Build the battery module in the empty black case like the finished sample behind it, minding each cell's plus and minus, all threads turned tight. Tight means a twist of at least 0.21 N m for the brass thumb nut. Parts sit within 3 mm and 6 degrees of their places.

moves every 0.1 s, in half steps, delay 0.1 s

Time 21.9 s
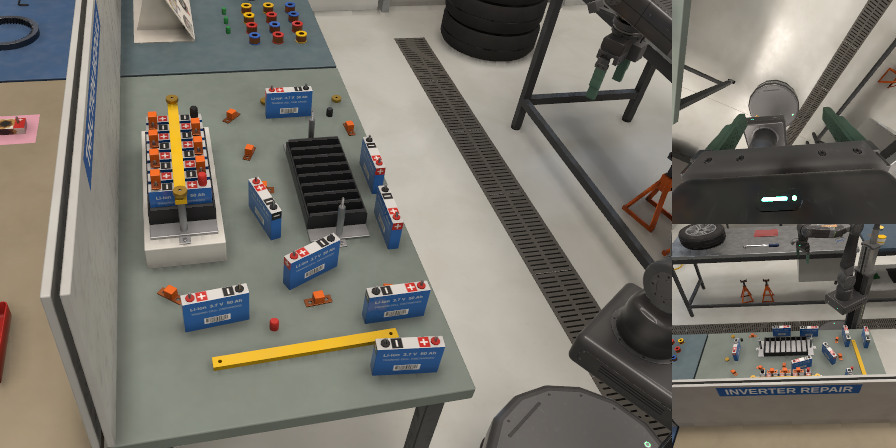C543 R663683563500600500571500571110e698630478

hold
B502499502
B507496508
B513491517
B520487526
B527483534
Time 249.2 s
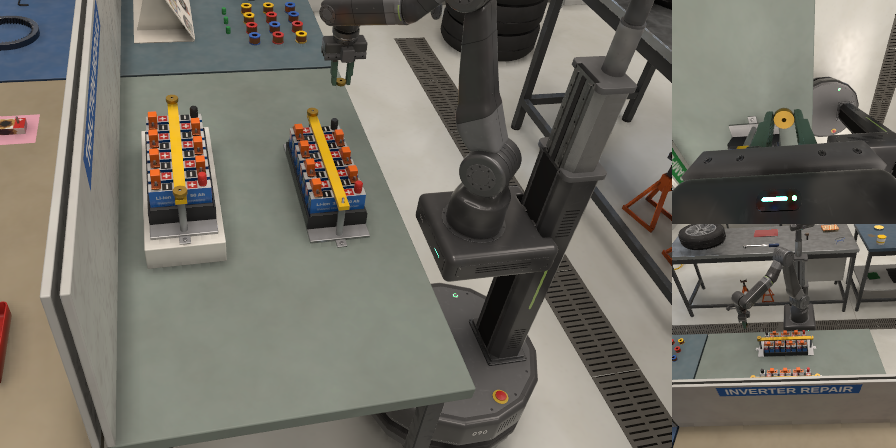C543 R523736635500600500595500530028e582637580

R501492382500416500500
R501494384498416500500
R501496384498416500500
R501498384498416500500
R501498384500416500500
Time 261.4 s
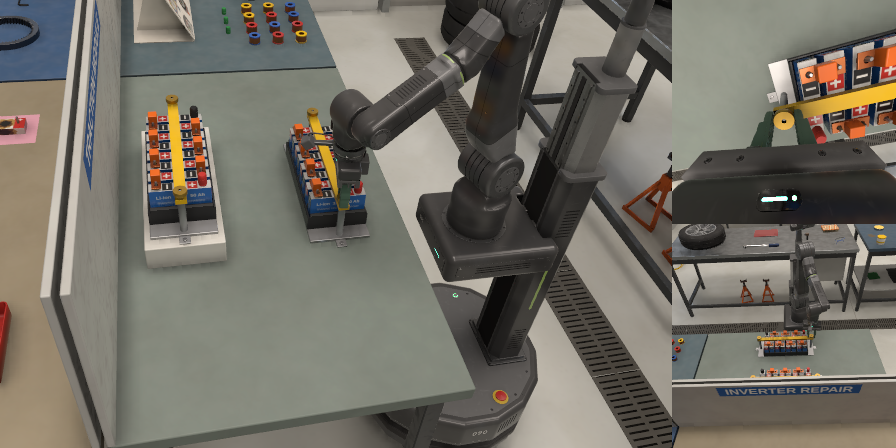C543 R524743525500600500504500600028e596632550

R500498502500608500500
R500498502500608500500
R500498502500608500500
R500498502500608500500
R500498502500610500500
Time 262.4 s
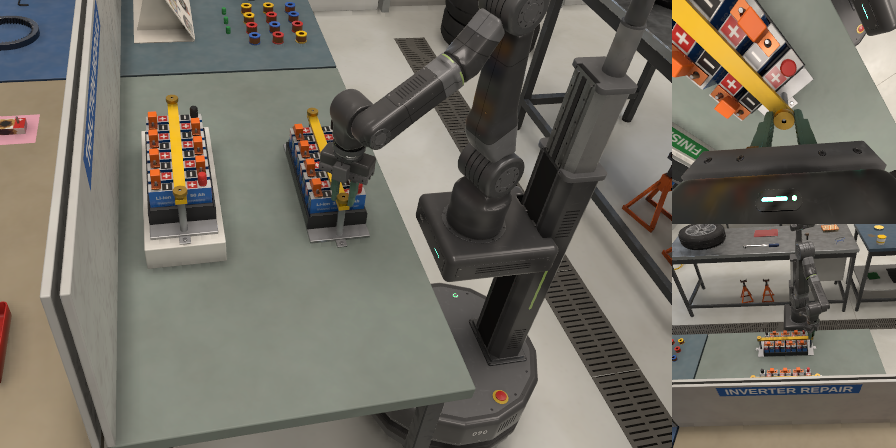C543 R524743525500600500587500451028e596632550

R500498502500524500500
R500498502500506500500
hold
hold
hold
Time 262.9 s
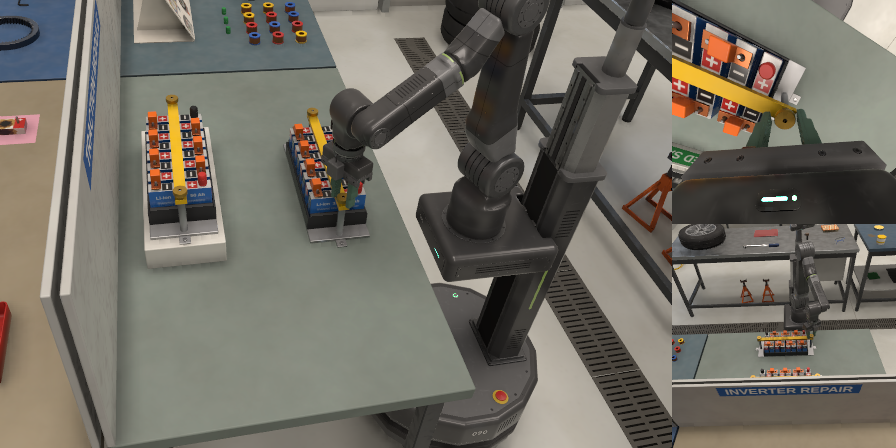C543 R524743525500600500568500427036e596632550

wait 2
R502500500500454500500
R502500500500408500500
R500500500500394500500
R500500500500392500500
R500498502500392500500
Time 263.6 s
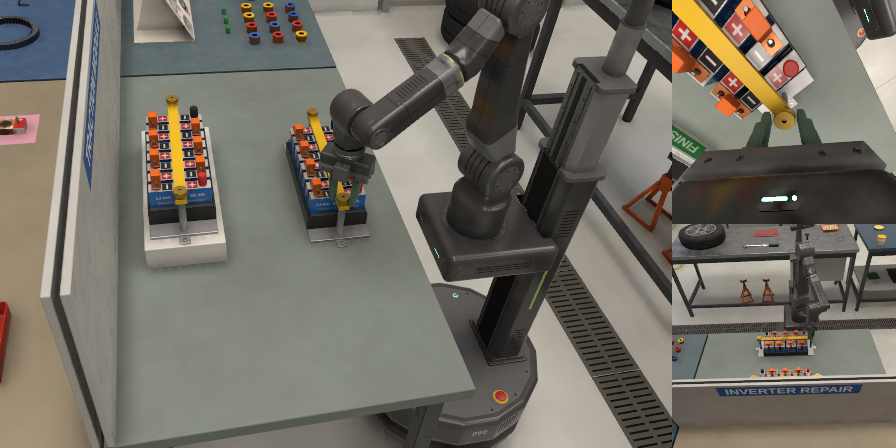C543 R524743525500600500596500473036e596632550

R502498502500392500500
R502500500500392500500
R502500500500392500500
R500500500500392500500
R500498502500392500500
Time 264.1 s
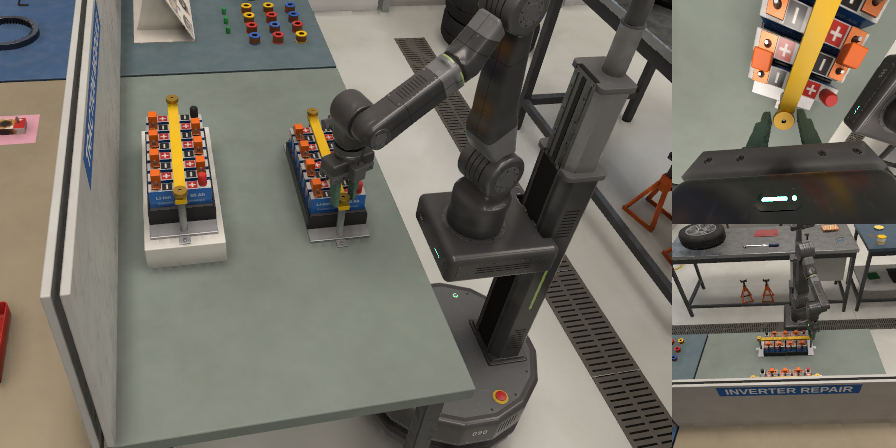C543 R524743525500600500573500568036e596632550

R500498502500392500500
R500500500500390500500
R502500500500390500500
R502500500500392500500
R500498502500392500500
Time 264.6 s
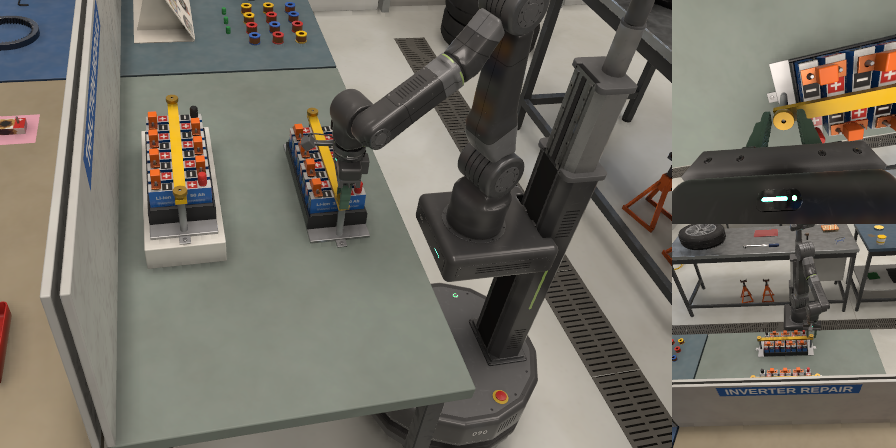C543 R524743525500600500479500598036e596632550

R500500502500392500500
R502500500500392500500
R502500500500392500500
R500498500500392500500
R500498502500392500500
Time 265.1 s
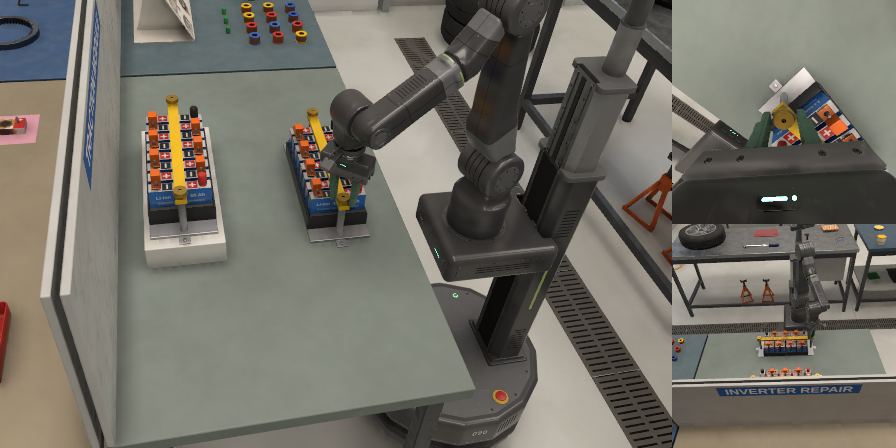C543 R524743525500600500406500533036e596632550

R500500502500392500500
R502500502500392502500
R502500500500392502500
R502498500500392500500
R500498500500392500500
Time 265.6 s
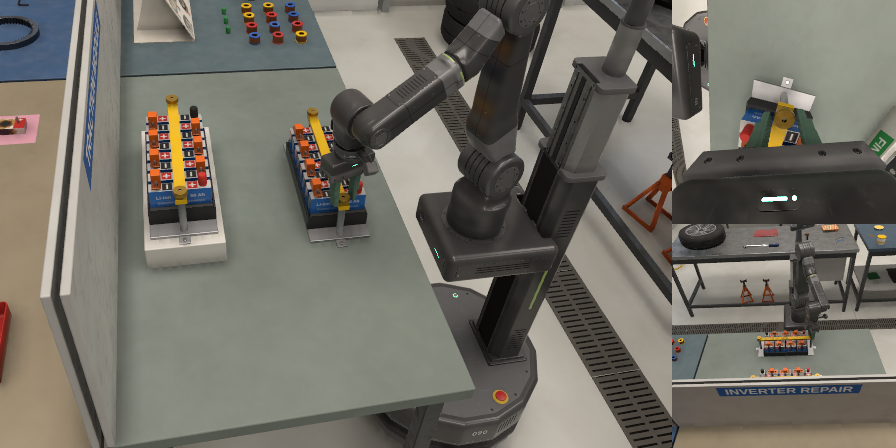C543 R524743525500600500422500437036e596632550

R500500500500392500500
R500500502500390500500
R500500502500398500464
R500498500500436500500
R502498500500474500500
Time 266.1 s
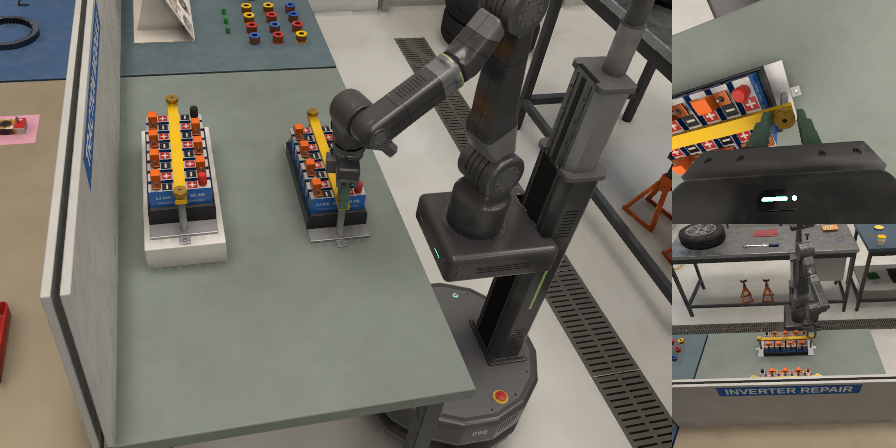C543 R524743525500600500512500401036e596632550

hold
hold
hold
hold
R502500502500546500500
R502500502500592500500
